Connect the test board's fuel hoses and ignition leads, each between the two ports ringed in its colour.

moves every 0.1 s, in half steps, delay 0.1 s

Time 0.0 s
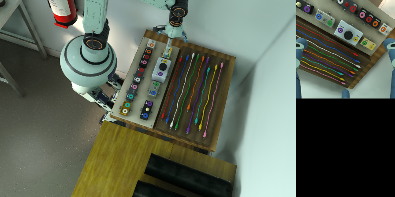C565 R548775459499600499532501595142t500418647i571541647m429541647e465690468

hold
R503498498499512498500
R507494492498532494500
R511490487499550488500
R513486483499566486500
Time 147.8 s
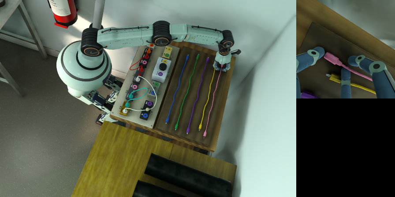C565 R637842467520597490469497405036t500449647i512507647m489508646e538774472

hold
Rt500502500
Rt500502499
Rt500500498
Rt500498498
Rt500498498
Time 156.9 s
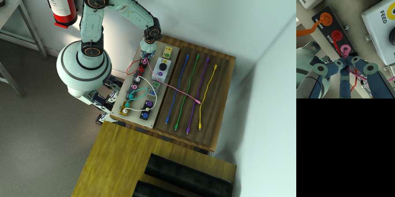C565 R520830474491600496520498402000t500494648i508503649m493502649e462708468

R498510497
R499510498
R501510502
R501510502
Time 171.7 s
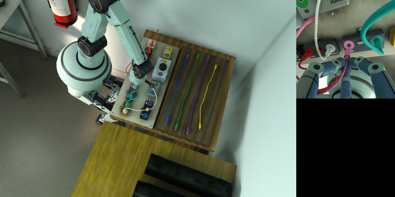C565 R505831433486596523411498455001t500491647i509507646m496503646e470710463

R494510505
R495510504
R497510502
R500510500
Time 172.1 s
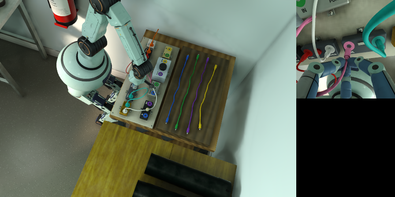C565 R505833434486596523411498455001t500491647i509507646m496503646e471710462

R502510499
R503508498
Rt500505498i496496497m505496497
Rt500506497i495495496m506495496
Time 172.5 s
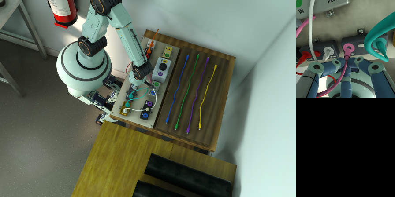C565 R505835434486596523411498455001t500491647i509507646m496503646e472711461

Rt500507497i494494496m508495495
Ri492494496m509494495
Rt500508496m509494494
R498502501492500496500t500506497i494494497m505496496
R498502501484500492500t500502499i497496499m499499499
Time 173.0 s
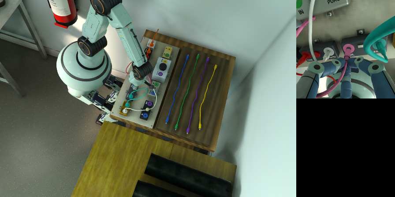C565 R505835433487596523411498455000t500492646i508507646m497503646e472711461

R498502501479500488500t500499500i500498500m496501500
R500502500477500485500i500498500m496501500
R499504498478500487500
R499504498483500490500i500497500
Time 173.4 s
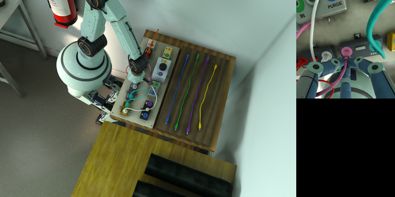C565 R505835433496600507411500455003t500490647i509506646m493504646e466708467

R500504500491500494500
R500504500495500496500
R500508500
R500512500
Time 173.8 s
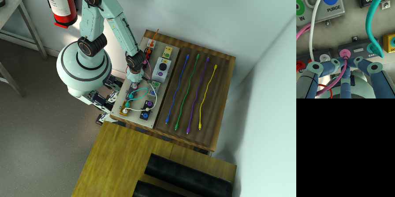C565 R505836433500600500411500455004t500490647i508506646m492504646e462708470

R498514501
R498518504i500497501
R498522504t500502499
R496526505
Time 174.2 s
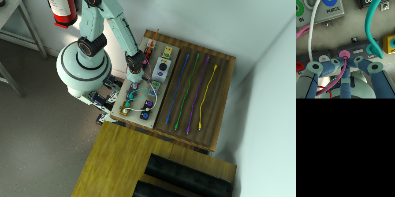C565 R505836432501600499411501455004t500489647i509505645m492504646e462708470

R496530505i500498502
R496534508t500504498i498498500m503498498
R496538508t500506497i495497498m507496496
R496540508m506497497
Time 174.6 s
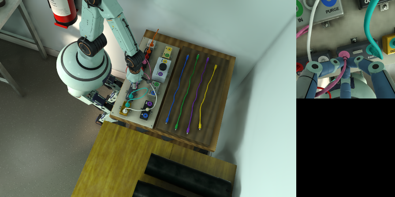C565 R505837432502600498411501455003t500490646i509505644m493504645e462708470

hold
hold
R495522506
R496510505
